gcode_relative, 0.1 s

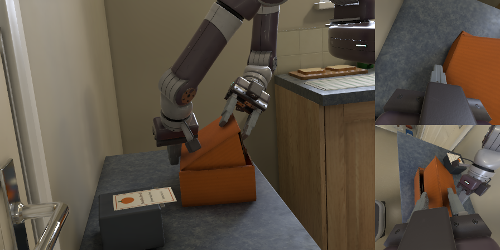R 435 21 139, 49 66 -57, 79 -7 60, 50. L 585 -1 75, 9 -54 -84, -99 -16 0, 0. Base. Camera 620 1054 398, -7 -97 -23, -99 9 -9

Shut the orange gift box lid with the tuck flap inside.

T1 G91 G1 X-1.6 Y0.1 Z-2.7 A0.2 B3.1 C0.0 S48.7
